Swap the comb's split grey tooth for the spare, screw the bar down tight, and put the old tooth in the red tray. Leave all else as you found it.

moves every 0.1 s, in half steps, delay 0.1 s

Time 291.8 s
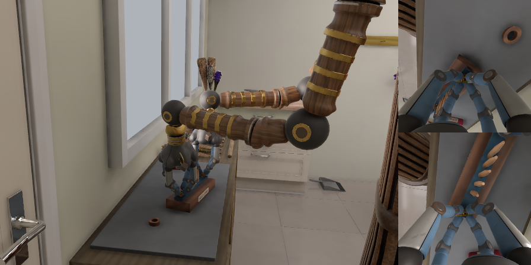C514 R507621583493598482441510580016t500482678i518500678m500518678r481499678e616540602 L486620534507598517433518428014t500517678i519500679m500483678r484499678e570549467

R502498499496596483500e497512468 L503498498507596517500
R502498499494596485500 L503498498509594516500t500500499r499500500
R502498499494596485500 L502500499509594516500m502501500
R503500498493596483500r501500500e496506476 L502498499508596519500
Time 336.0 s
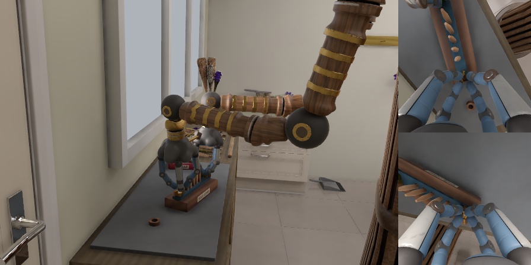C514 R508622582493598483572517567015t500482676i512501673m504517675r483498675e618546586 L486617535508598517600492500020t500520679i520500679m500480679r481500679e570549469

Rt500501499i502499500m496497498r503502498 L497526502503530505500
L502520499503542508500
L503508498506568513500
L502500499509588516500
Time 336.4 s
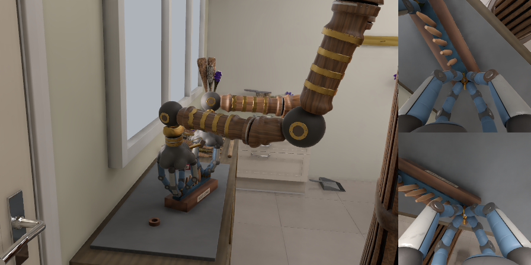C514 R508622582493598483572517567015t500482676i513500673m504517675r483498675e618546586 L485621535509598517596496472020t500520679i520499679m500480679r481500679e569548470

Rm496497499 L503498498509594516500r500499500
L503500498509596516500i499504500
L502500499510596518500i498506500
L502500499508596519500i498510500
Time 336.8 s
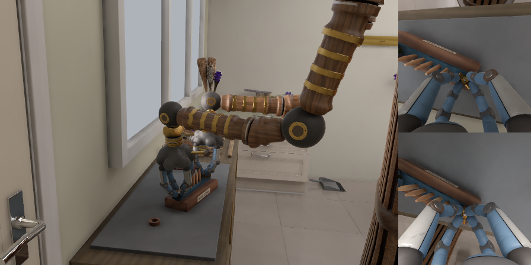C514 R508622582493598483572517567015t500482676i514500673m504517675r483498675e618546586 L485621535509598518546512412020t500520679i521491679m500480679r479508679e569548469

Rt500503499i498500500m496495498r505502497 L503498498507598517500i498513500r502489500
Ri497500499m496494497r506502497 L504500499509598516500i499516500r502486500
Rt500505498i495500498m496492496r508502496 L502500499510598518500i500519500r502483499
L502500499508580514500i501523500r502480499
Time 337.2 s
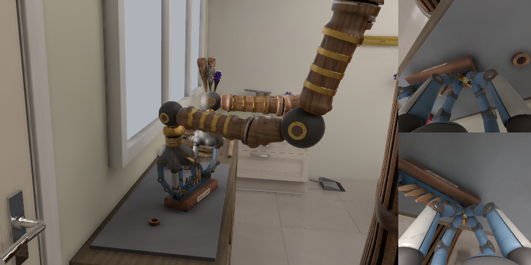C514 R508622582493598483572517568015t500482676i512500673m503517675r483498675e618546586 L485621535509598517476519405020t500520679i517484677m500480679r480515679e568548468

R502498499 L502498499495462493500i502526501r501476499
Rr508502495 Li504529502r501473499
Li504529502r502474499
L503500498500496500500i503527501r503476498
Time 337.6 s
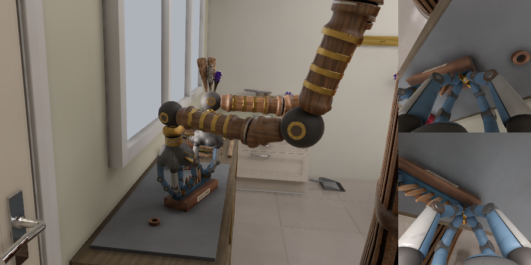C514 R508622582493598483572517568014t500482676i512500673m503517675r483498676e618546585 L485621535509598517494517402020t500520679i519489678m500480679r478509679e568548468

Li503528501r504476498
R502498499501496502500t500503498i498500499m497494496r507502496 L503500498499488498500t500506500i509529500m500495500r498474497
R502498499501490502500t500499500i504500502m497500500r501502499 L502500499497458492500i511531500m500494500r497473497
R502498499501486502500t500494503i511499505m497506503r494502503 L502500499495436489500i512531499r496473496
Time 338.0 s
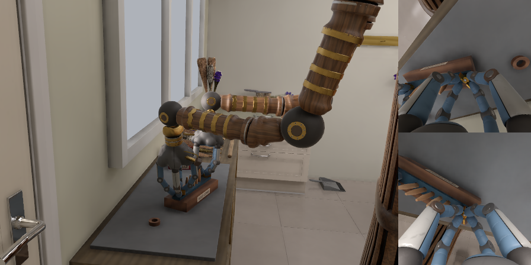C514 R508622582493598483569517570015t500482676i512501673m503517675r483498676e618546586 L485621535509598517511516402027t500524679i521493677m500477679r478506678e568548469

R500500500501484504500t500492503i514499506m497509504r492502503 L503498498495430489500i511527501m500497500r495476498
R503500500501482504500t500492503m498509504r491502503 L503496498495428489500i508527499r495476498
R503500498501482502500t500496501m499507503r495501502 L503496500494428487500i499493501r499488498
R503498498501488502500m500502501r498500501 L502498499493444490500i495483501r500498501
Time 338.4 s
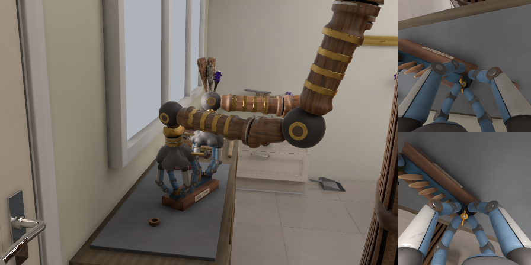C514 R508622582493598483559518579032t500474679i525500679m500526679r474500679e618546586 L485621535509598517563508422032t500526679i531520678m501474679r473479675e569548469

Rt500501500 L499500498497474495500i494481501r501512503
Rm500499499 L500500500500494500500i496489500r501517503
Lm497500500
Lm496500500r501511501
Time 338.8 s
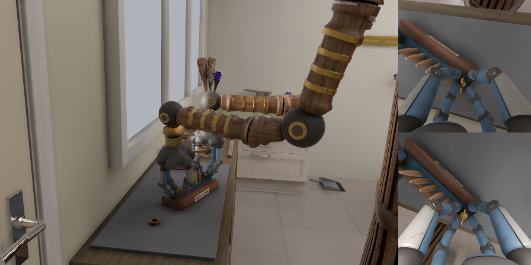C514 R508622582493598483558518580031t500475679i526500679m500526679r474500679e618546586 L485621535509598517572506430032t500526679i526501679m502474679r474493678e569548469

R502494499 L502494496
R502484499 L503484498
R502466499t500494500i505500500m500505500r495500500 L502468499t500506500i505500500m497495500r495501500
R502450499t500489500i511500500m500511500r490500499 L502450499t500511500i511500500m498488499r489500500
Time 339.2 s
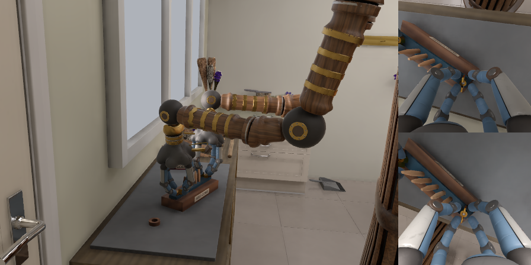C514 R508618582492598483558518580033t500474679i526500679m500526679r473500679e618546586 L485618535509598517571506430034t500527679i526500679m499473679r474500679e569548469

R503436500t500484500i516500500m500516500r485500500 L502434496t500516500i516500500m501484500r484500500
R505424504503500498500t500483500i518500500m500518500r482500500 L500422493497500500500t500517500i519500500m502482500r482500500
R509416513508500497500t500482500i519500500m500519500r481500500e487490524 L494418485492500503500t500518500i519500500m502482500r481500500
R514416527513498494500t500482500i519500500m500519500r481500500 L486418473487500506500t500518500i519500500m501482500r481500500
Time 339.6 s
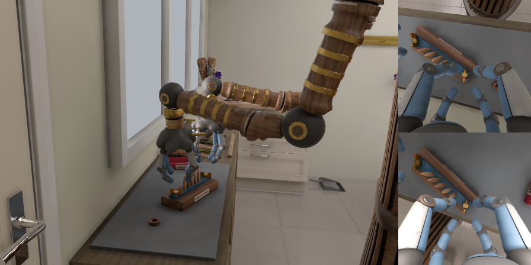C514 R509605583493599485558517580067t500456679i543500679m500543679r457500679e618546586 L485604534508598516571506430068t500544679i543500679m499456679r457500679e569548469

R520422535516500491500t500487500i514500500m500514500r486500500 L483422465484500509500i514500500m500486500r486500500
R520428535516500491500 L482426464484500509500m500492500
R519442531514500492500 L484440467486500508500
R513460522513500494500 L490458475489500505500
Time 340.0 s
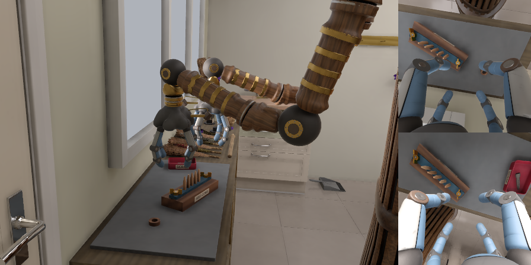C514 R513587591498600497558504581099t500440679i559500679m500559679r441500679e616544592 L480587526501600504571503430099t500559679i559500679m500441679r441500679e566547471

R508476511 L495476486492500503500
L498490494
hold
hold
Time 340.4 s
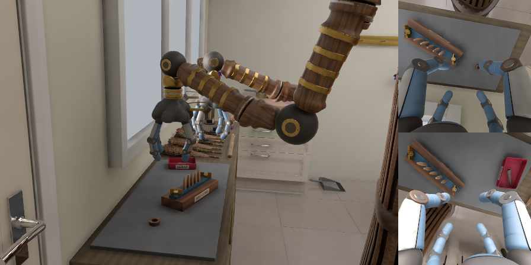C514 R514584593500600500558500581099t500440679i559500679m500559679r441500679e615543593 L479584524499600501571501430099t500559679i560500679m500441679r441500679e565547471

hold
hold
hold
hold
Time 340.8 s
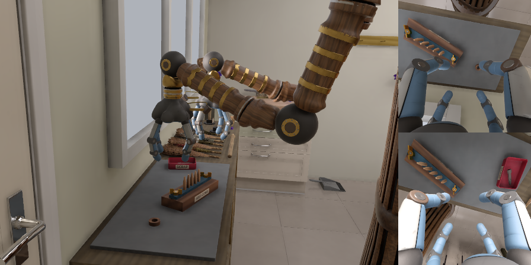C514 R514584593500600500558500581099t500440679i559500679m500559679r441500679e615543593 L480584524499600501571501430099t500559679i560500679m500441679r441500679e565547471

hold
hold
hold
hold
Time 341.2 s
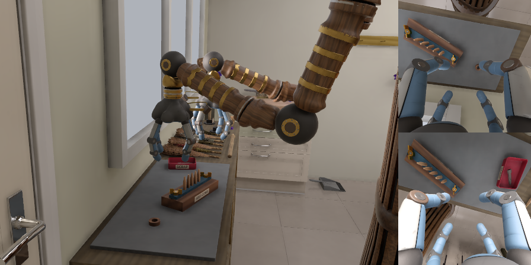C514 R514584593500600500558500581099t500440679i559500679m500559679r441500679e615543593 L480584524499600501571501430099t500559679i560500679m500441679r441500679e565547471

done
